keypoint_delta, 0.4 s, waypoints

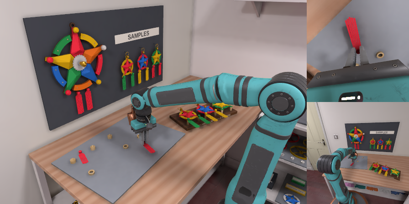R -48 659 923, 0 100 0, -84 0 -55, 12. Camera 708, 0 44 90, 100 1 0

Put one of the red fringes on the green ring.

R569452547497500497504500502
